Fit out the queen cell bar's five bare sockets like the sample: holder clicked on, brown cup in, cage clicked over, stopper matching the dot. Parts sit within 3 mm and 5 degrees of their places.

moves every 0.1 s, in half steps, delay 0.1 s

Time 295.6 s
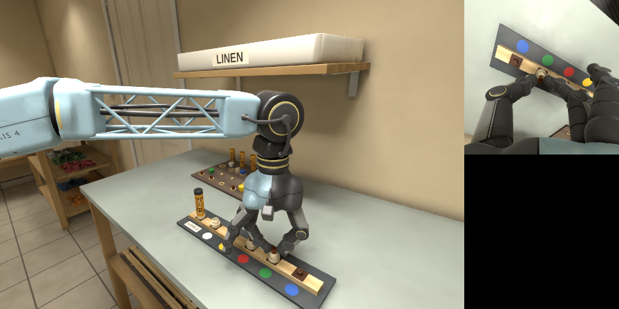C519 R519590353501600500405501531011t500480676i530594676m500514678r470594676e407517322

R500484500t500494500i500506498m500506500r500506497
R499470506t500491500i500518491m500511500r500516491
R497464528503498501500t500489500i500520489m500513500r500520488
R496470555506496498500t500488500i500518488m500513500r500519487
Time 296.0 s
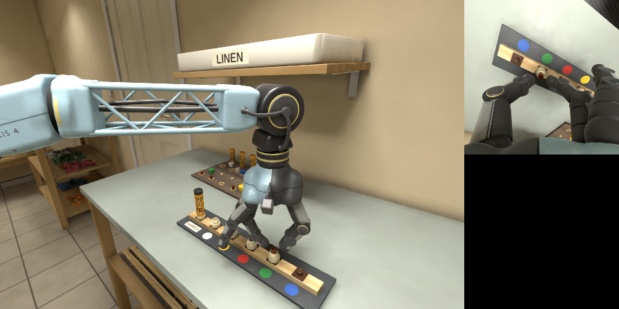C519 R518584356500600501405500530031t500470676i530612667m500525678r470611667e407517322

R494482583512492497500t500489500i500514490m500512500r500515489
R494492600517490496500t500493500i500509492
R493502610519490497500t500497500i500506495r500505496
R493506610521490499500t500501500r500503498
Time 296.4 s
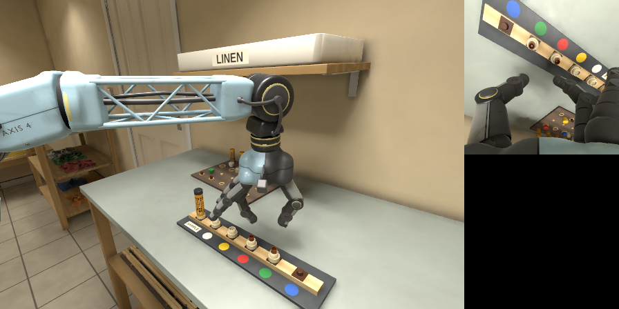C519 R517583374502599510403499525049t500462676i530622659m500534678r470622659e408518325

R492506608522490497500t500501500
R492510608522488497500r500501499
R489512608522488497500
R489514608522490497500
